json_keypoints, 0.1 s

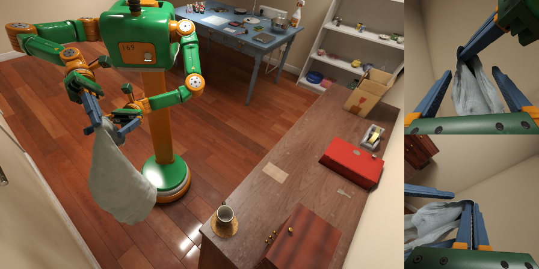R 552 -14 1218, 85 47 -23, 44 -40 80, 2. L 539 -15 1173, 91 -21 36, -19 -98 -10, 80. Camera 908 200 1554, -69 6 -72, 4 100 5
{"right": {"points": [449.3, -70.8, 1245.2, 546.8, -9.8, 1209.1, 556.4, -18.6, 1226.7]}, "left": {"points": [430.1, 10.2, 1129.5, 529.4, -64.2, 1168.2, 548.3, 33.5, 1178.2]}}

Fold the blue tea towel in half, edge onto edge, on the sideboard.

{"right": {"points": [449.3, -70.7, 1245.2, 547.2, -10.0, 1209.8, 555.9, -18.0, 1225.9]}, "left": {"points": [430.2, 10.2, 1129.4, 529.5, -64.2, 1168.2, 548.4, 33.5, 1178.2]}}
